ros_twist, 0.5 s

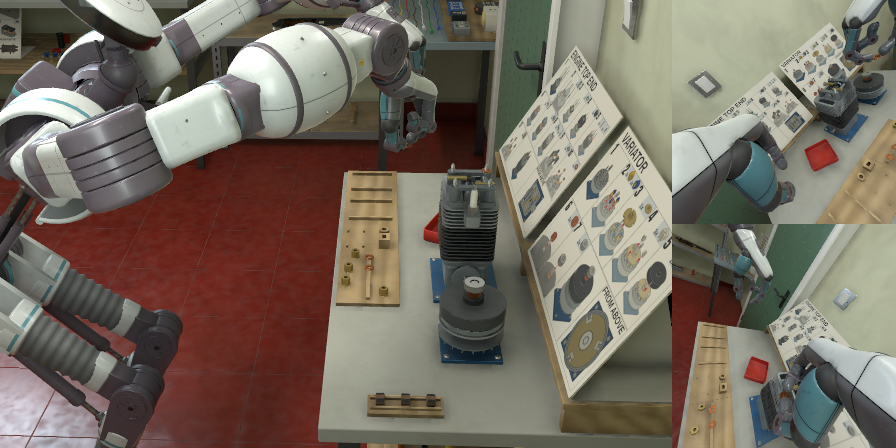R 733 -168 291, 2 2 -100, 65 76 3, 3, tips 24 40 133, 27 73 136, 9 55 84. L 720 157 285, 0 0 -100, -94 34 0, 11, tips 21 -36 153, 23 -80 155, 9 -54 93. Base. Camera 686 -1513 896, -5 87 -49, 100 5 -1

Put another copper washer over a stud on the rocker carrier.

right_twist: {linear: {x: 0.110, y: -0.008, z: 0.061}, angular: {x: 0.01, y: -0.02, z: -0.34}}
right_gripper: {position: 0.000}
right_thumb: {thumb_x: 0.000, thumb_y: 0.000, thumb_z: 0.000}
right_index: {index_x: 0.000, index_y: 0.000, index_z: 0.000}
right_middle: {middle_x: 0.000, middle_y: 0.000, middle_z: 0.000}
left_twist: {linear: {x: 0.000, y: 0.000, z: 0.000}, angular: {x: 0.00, y: 0.00, z: 0.00}}
left_gripper: {position: 0.011}
left_thumb: {thumb_x: 0.000, thumb_y: 0.000, thumb_z: 0.000}
left_index: {index_x: 0.000, index_y: 0.000, index_z: 0.000}
left_middle: {middle_x: 0.000, middle_y: 0.000, middle_z: 0.000}
cmd_vel: {linear: {x: 0.000, y: 0.000}, angular: {z: 0.000}}
